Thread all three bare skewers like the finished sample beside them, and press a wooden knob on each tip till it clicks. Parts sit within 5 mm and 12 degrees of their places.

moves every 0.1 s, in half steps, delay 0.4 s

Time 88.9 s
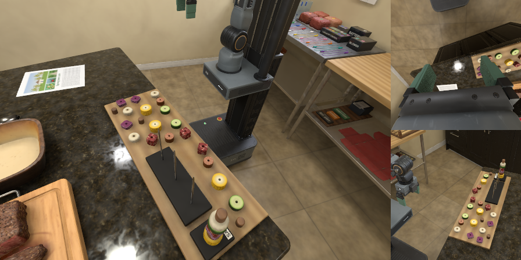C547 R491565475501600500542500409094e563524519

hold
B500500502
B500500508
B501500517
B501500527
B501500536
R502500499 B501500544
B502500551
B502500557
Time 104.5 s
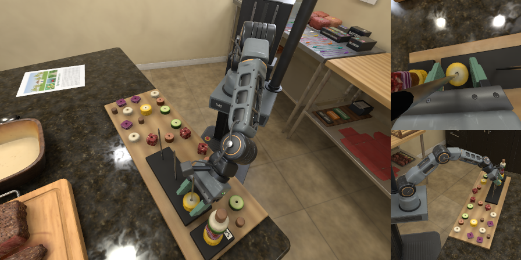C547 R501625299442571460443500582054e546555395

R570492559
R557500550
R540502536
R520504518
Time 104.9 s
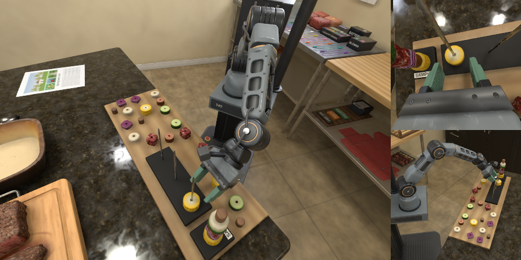C547 R513620308441570460443500582054e552545403

hold
hold
R497500500
hold
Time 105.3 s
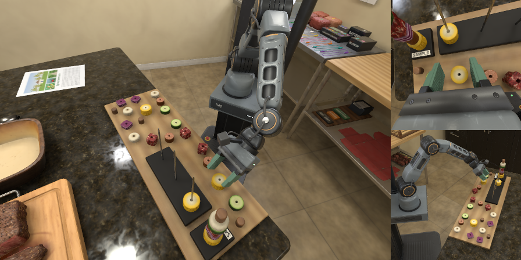C547 R521620316441570460443500582054e556540408

hold
R498520501
R498538501500500500495
R497548500
R499540498
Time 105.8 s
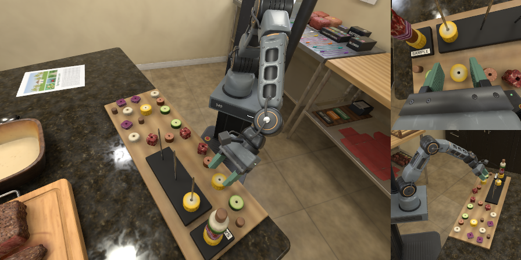C547 R521621316441571460443500582054e556540408

R500526500499500498495
R500508500499500498497
hold
R500500500500500500495
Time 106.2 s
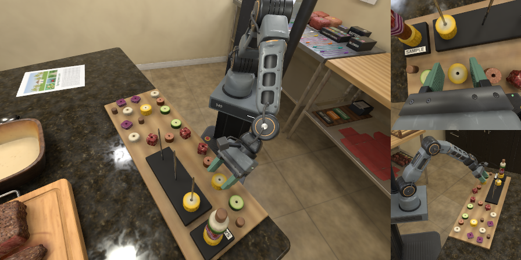C547 R521628316441571460444500583049e556543405

hold
hold
hold
R498482501502500499497
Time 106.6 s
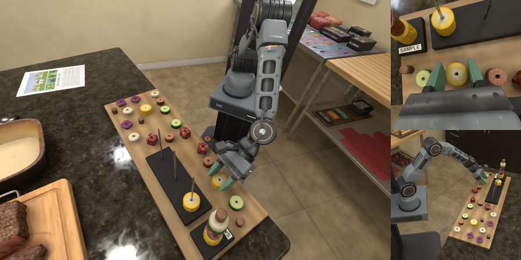C547 R521630316442571460444501583045e555543404

R495458503
R485430506
R474412508
R461404510501500502497
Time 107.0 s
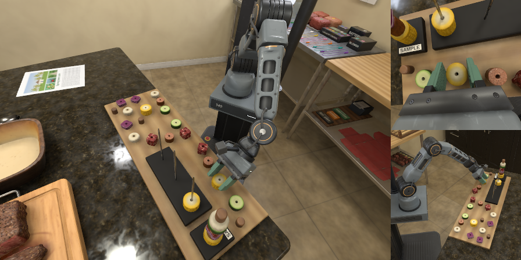C547 R521629316442571460444500583043e555543405

R450404515
R444408517500500500500
R439410518
R437418515
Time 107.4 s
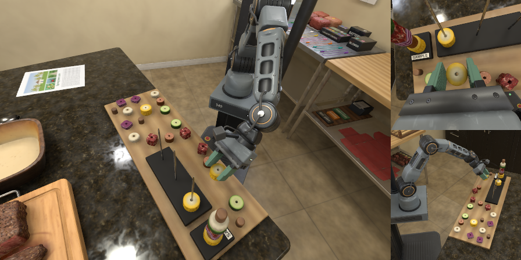C547 R516612318442571460444500583043e554537412

R438428509
R448448502
R462468497
R479486495
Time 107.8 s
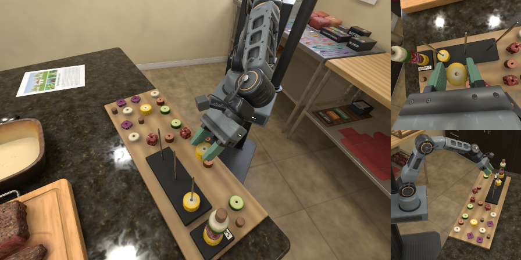C547 R504594321442571460443500582043e551533420

hold
hold
hold
R487502492
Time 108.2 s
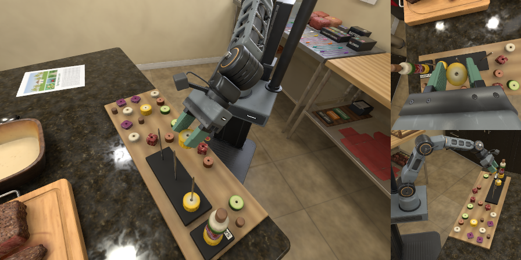C547 R495586321442571460443500582043e549533420

R473502482
R468502478
R472502481
R482502488
R488508494
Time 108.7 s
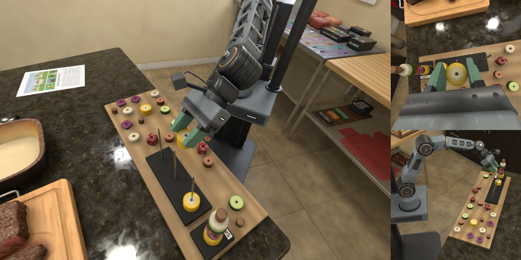C547 R495586320442571460443500582043e548533420

R496512498
R500520500
R500532500
R500544500
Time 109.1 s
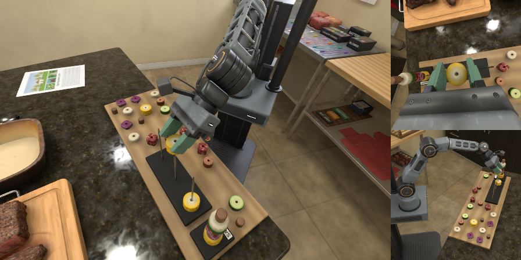C547 R488587316442571460444500583043e545537415

R500566500
R500582500
R500594500
R499596498
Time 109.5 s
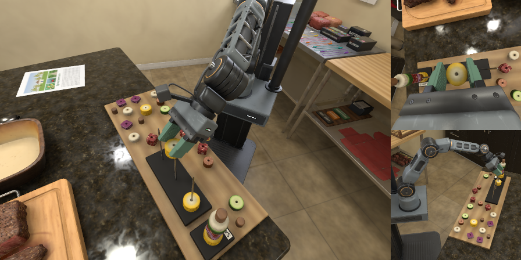C547 R488592316442571460444500583043e545538414

R500590500
R500580500
R500558500
R500538500500500500511
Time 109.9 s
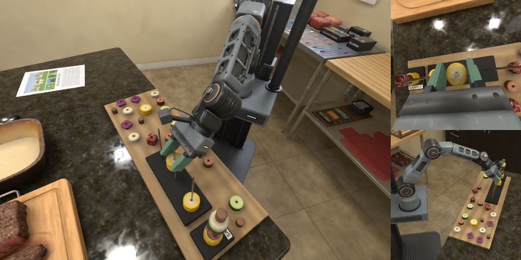C547 R488609316442571460444500583043e543542409

R500518500
hold
hold
hold
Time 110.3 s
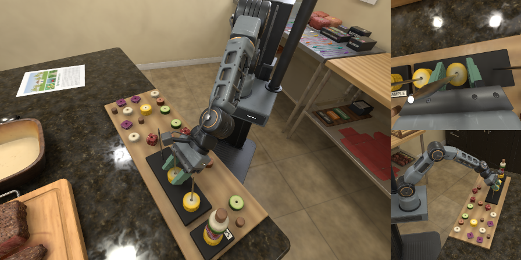C547 R488624316442571460444500583043e541546405

R500500500
hold
hold
R511488509501500502503
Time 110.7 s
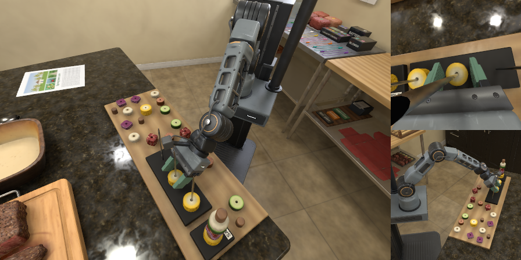C547 R488626316442571460444500583054e541546404

R522474524
R528460544
R522456563
R508460578
R491468589
R474480596
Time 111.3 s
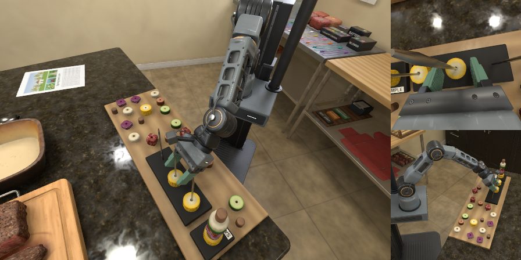C547 R492621321441571460444499583057e544541409

R462488600500504500500
R450496600500510500500
R445500599500518500500
R441504597500524500500
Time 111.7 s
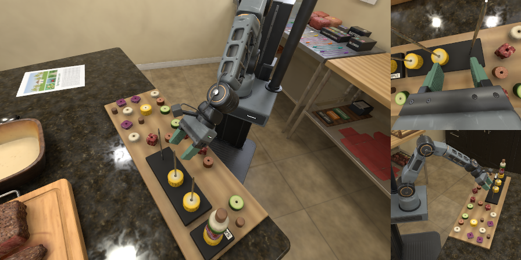C547 R491614338441571460443500582057e547532424

R438508597500526500500
R435510596500526500500
R434510595500528500500
R433510593501528502500
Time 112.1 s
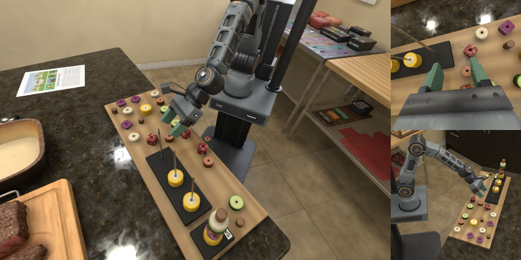C547 R482614356438571465451500587057e547528432

R435512592503526500500
R436514586502522499500
R439516577500518500500
R450516554
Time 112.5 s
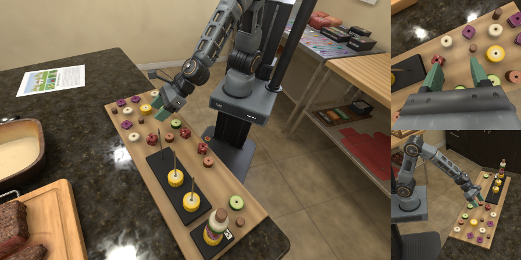C547 R466616379432571479471500596057e544527438

R463514531501506502500
R480508514
hold
R500500500
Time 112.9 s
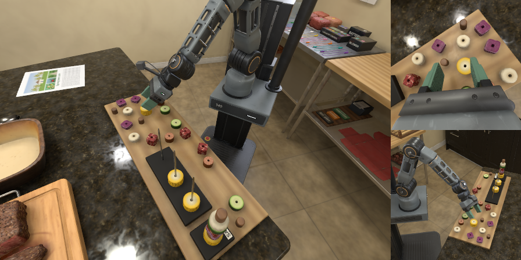C547 R454619394431571488482500598057e539528440

hold
hold
hold
R500520500
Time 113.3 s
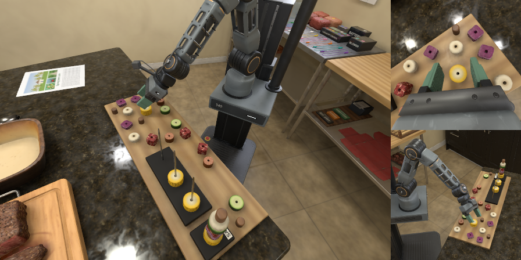C547 R452620396430571489484500599057e537529440

R500538497500498500495
R499548498
R500540500
R500526500
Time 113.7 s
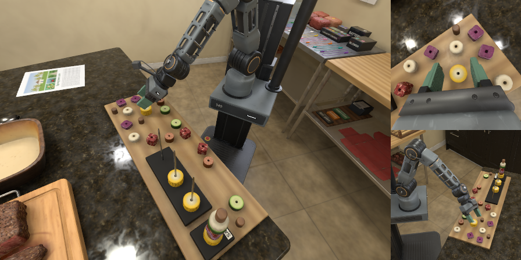C547 R452622396430570489484500599057e537529439

R500510500498500501495
hold
R500498500499500498495
hold
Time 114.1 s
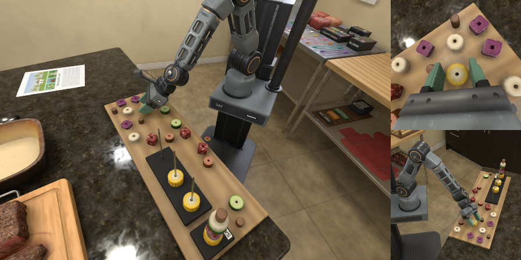C547 R452630396430571489483499599052e532531436

hold
R500500500501500502496
hold
R500500500500500500500
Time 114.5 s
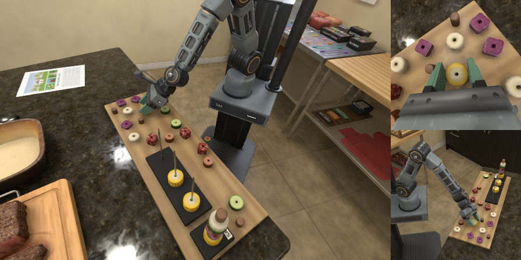C547 R452630396431571488483500599044e532531436

hold
R500498500
R502488499
R505476497
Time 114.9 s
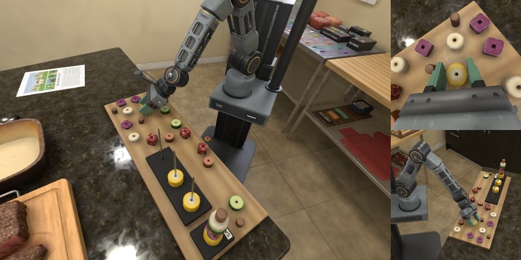C547 R452630396430571488483500599043e532532436

R509462489
R513452481
R522444465500496500500
R532440451502490499500
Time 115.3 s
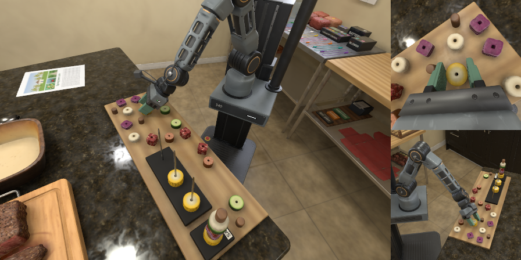C547 R452628395430571488483500599043e532531436

R540438435502484499500
R545438425500478500500
R552442417499474498500
R553444415499472498500
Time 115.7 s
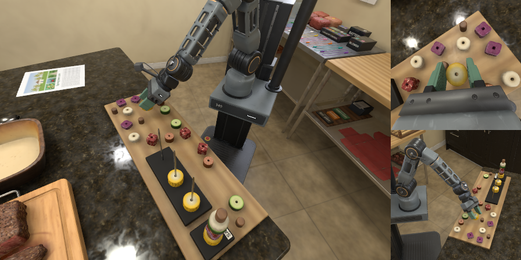C547 R456617388431571486480500598043e540528439

R553446412500472500500
R555448411500472500500
R554450409500474500500
R552452410500476500500
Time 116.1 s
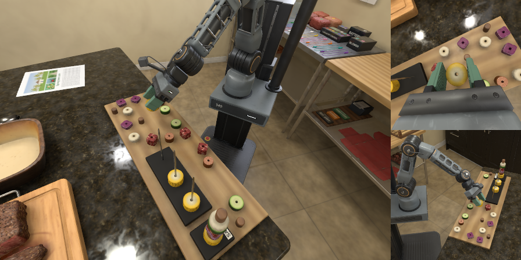C547 R467604372434571474463500593043e547526441

R546454412500482500500
R539458419
R523466435
R510478454
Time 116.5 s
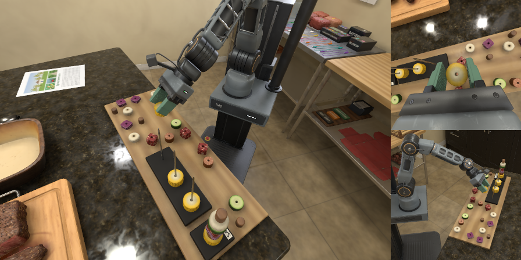C547 R478593353440571463447500585043e549526439

R501490477
hold
hold
hold
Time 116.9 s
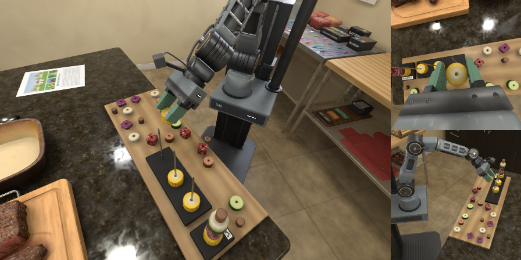C547 R483587340441571461444499583043e549527434

hold
R486500490
R472500481
R465502478499498498500
R470504482
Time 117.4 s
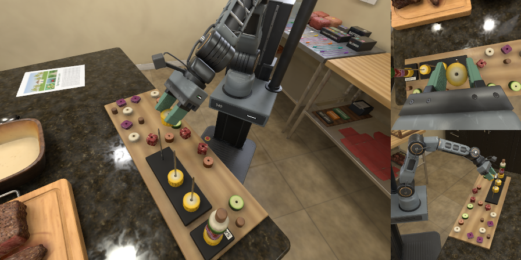C547 R483586338441571460444500583043e548528432

R481504487500500500500
R490508492
R496512498
R498518501
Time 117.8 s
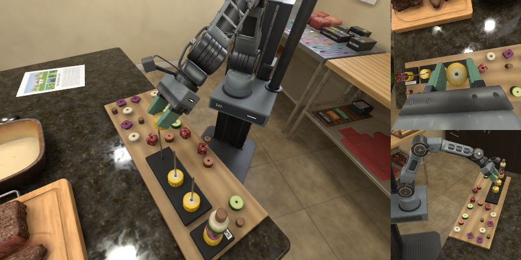C547 R477586334442571459443501582043e545530428

R500532500
R502546499
R502566499
R500582500
